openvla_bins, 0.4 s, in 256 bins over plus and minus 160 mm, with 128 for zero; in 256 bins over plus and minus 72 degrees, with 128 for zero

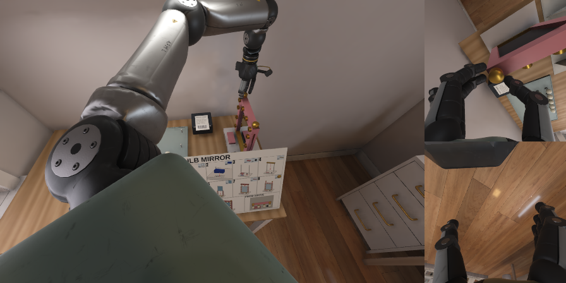R 263 923 700, 8 67 74, 73 -54 42, 126, tips 0 -79 143, 23 77 145, 0 78 144, -23 78 145. L 147 -229 760, 0 60 80, -44 72 -54, 32, tips 0 26 145, 23 -24 146, 0 -24 147, -23 -102 129. Base. Head 49 53. Camera 1526, 0 -60 -80

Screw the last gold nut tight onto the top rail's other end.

128 128 128 128 128 128 255 128 128 128 128 128 128 128 128 128 128 128 128 127 129 127 128 97 87 63 128 128 128 128 128 128 128 128 128 128 128 128 128 128 128 128 128
